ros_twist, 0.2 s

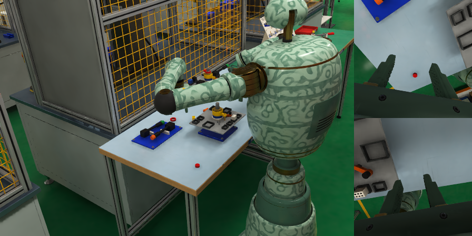R 343 -68 145, 0 1 -100, 27 -96 -1, 38. L 369 331 211, 1 1 -100, -48 -88 -1, 62. Base. Camera -819 1202 990, 71 -51 -49, -62 -78 -7

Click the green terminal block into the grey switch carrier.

right_twist: {linear: {x: 0.109, y: -0.246, z: -0.023}, angular: {x: 0.00, y: 0.02, z: 0.03}}
right_gripper: {position: 0.038}
left_twist: {linear: {x: 0.000, y: 0.000, z: 0.000}, angular: {x: 0.00, y: 0.00, z: 0.00}}
left_gripper: {position: 0.061}
cmd_vel: {linear: {x: 0.000, y: 0.000}, angular: {z: 0.00}}
